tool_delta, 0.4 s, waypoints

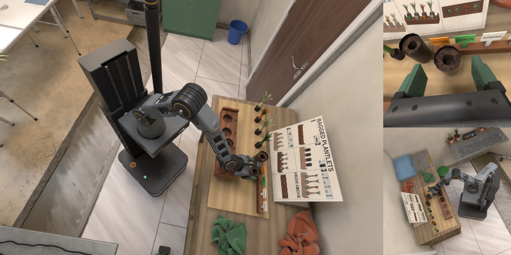R 393 842 233, 82 56 -4, -6 1 -100, 80. Base. Camera 965, 10 88 47, 99 -11 0

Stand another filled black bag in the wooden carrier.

R498500516 B500500500
